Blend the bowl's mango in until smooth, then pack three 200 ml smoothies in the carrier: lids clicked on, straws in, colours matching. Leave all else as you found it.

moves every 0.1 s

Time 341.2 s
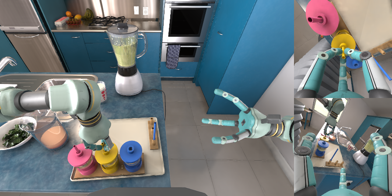C543 R552589320402500520520500598142t500418646i571541647m429541646e623613244 L460617311500600500500500600008t500513647i509495647m488494647e390567304 E500543

Lt500512500i511493500m490494500
Li511493500
hold
hold
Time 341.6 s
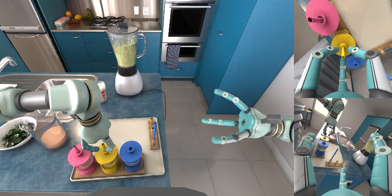C543 R552589320402500520520500598142t500418646i571541647m429541646e623613244 L460617311500600500500500600031t500524647i520488647m480489647e390567304 E500543

hold
hold
L499498499
L499493499
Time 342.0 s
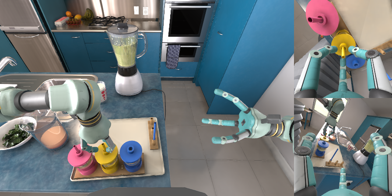C543 R552589320402500520520500598142t500418646i571541647m429541646e623613244 L460617311500600500500500600033t500525647i521487647m479488647e390567304 E500543

L500486499
L503474501e506482506
L510466504
L527468512
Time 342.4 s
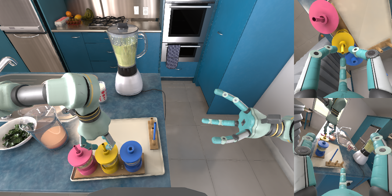C543 R552589320402500520520500598142t500418646i571541647m429541646e624613244 L460613311500600500500500600033t500525647i521487647m479488647e391563305 E500543

L545476521
L562486530
L572493535
L577496537e578502531
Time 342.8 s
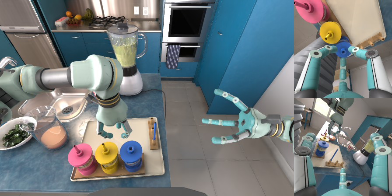C543 R552589320402500520520500598142t500418646i571541647m429541646e624613244 L476606320500600500500500600033t500525647i521487647m479488647e407557315 E500543

L578498537
L575499536
L569501533
L550507524
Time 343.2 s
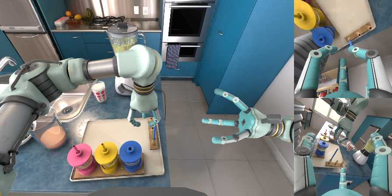C543 R551589320402500520520500598142t500418646i571541647m429541646e623613244 L499606331500600499500501600033t500525647i521487647m479488647e430557322 E500543

L529513513
L512513505
hold
L499503500
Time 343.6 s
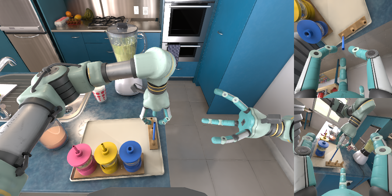C543 R551589320402500520520500598142t500418646i571541647m429541646e623613244 L507609335500600500500500600033t500525647i521487647m479488647e438561322 E500543

hold
hold
hold
L499505499
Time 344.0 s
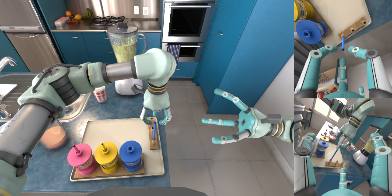C543 R551589320402500520520500598142t500418646i571541647m429541646e623613244 L507610335500600500500500600033t500525647i521487647m479488647e438561322 E500543

L499511499
L498518499
L498522500e501525497
L498520500
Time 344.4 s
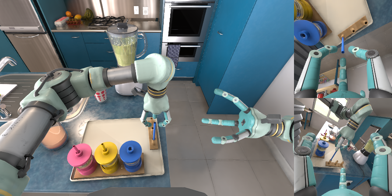C543 R551589320402500520520500598142t500418646i571541647m429541646e623613244 L507614335500600500500500600033t500525647i521487647m479488647e438565322 E500543

L499516499
L499509499
hold
hold
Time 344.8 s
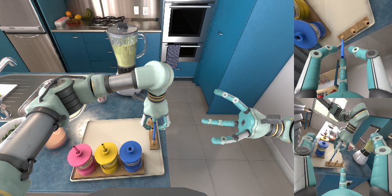C543 R551589320402500520520500598142t500418646i571541647m429541646e623613244 L507619335500600500500500600033t500525647i521487647m479488647e438570321 E500543

hold
hold
Lt500495500i495503500m505503500
hold
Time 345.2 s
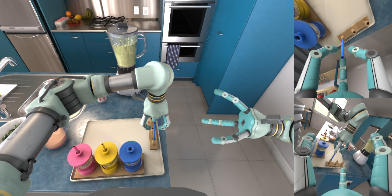C543 R551589320402500520520500598142t500418646i571541647m429541646e623613244 L507619335500600500500500600032t500524647i521488647m479488647e438570321 E500543

Lt500495500i495503500m505503500
Lt500495500i495503499m505503499
Lt500495500i495503500m505503500
Lt500495500i495503500m505503500
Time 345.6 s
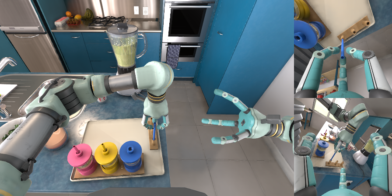C543 R551589320402500520520500598142t500418646i571541647m429541646e623613244 L507619335500600500500500600018t500517647i515491647m485492647e438570321 E500543

Lt500495500i496503500m504502500
Lt500495500i495503500m505503500
Lt500495500i495503500m505503500
Lt500495500i495503500m505503500
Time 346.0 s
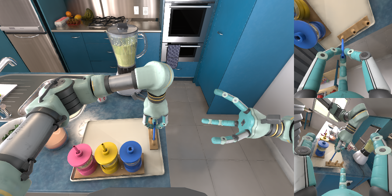C543 R551589320402500520520500598142t500418646i571541647m429541646e623613244 L507619335500600500500500600007t500511647i510494647m490495647e438570321 E500543

Lt500499500i498501499m502501499
Lt500496498i494504496m506503496
Lt500493496i490506493m510506493
Lt500491495i488507492m512507492
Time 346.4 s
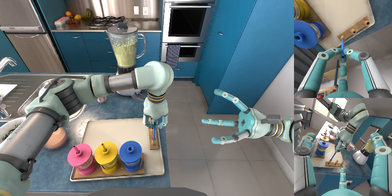C543 R551589320402500520520500598142t500418646i571541647m429541646e623613244 L507619335500600500500500600004t500510647i509495647m491495647e438570321 E500543

L499495499m512506493
L499489498
L499476499
L499461498
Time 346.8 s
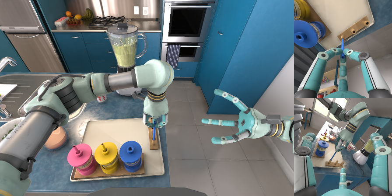C543 R551589320402500520520500598142t500418646i571541647m429541646e623613244 L507617335500600500500500600004t500510646i509495647m491495647e438568322 E500543

L499446499
L499436499
L498430498
L497429497e501445497
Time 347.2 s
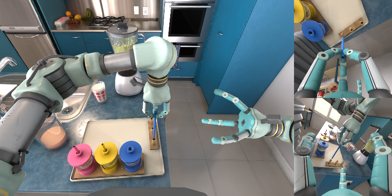C543 R551589320402500520520500598142t500418646i571541647m429541646e623613244 L507600335500600500500500600004t500510646i509495647m491495647e438553323 E500543

L490436490
L479449480
L466465468
L454480456i488505494
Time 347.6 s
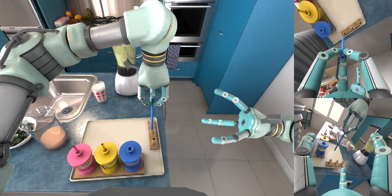C543 R551589320402499520520500598142t500418646i571541647m429541646e623613244 L502583331500600501500499600004t500510646i509495647m491495647e433538321 E500543

L447491450
L445498448
L454503456
L469509470
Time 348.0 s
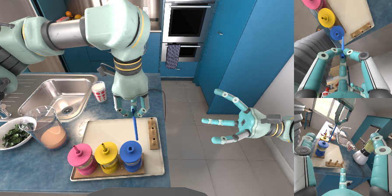C543 R551589320402500520520500598142t500418646i571541647m429541646e623613244 L487581317501600501500499600004t500510646i509495647m491495647e418534316 E500543

L484511483
hold
hold
L498501499
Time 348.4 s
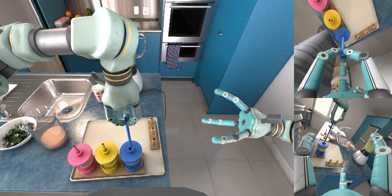C543 R551589320402499520520500598142t500418646i571541647m429541646e623613244 L484584313500600500500500600004t500510646i509495647m491495647e414535315 E500543

hold
hold
L498499498
hold
